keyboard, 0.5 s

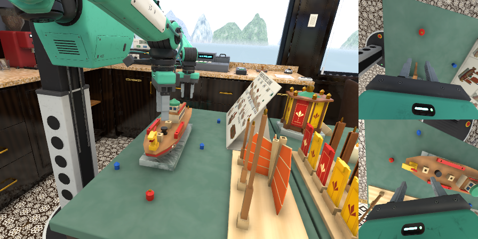R -41 202 571, 0 100 0, -26 0 97, 66. L 54 280 1073, 0 100 -2, 98 0 -21, 37. Base. Camera 1200, 2 36 93, 100 -4 0

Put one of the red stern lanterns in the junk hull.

L> d13 f50 w66 i1 q1
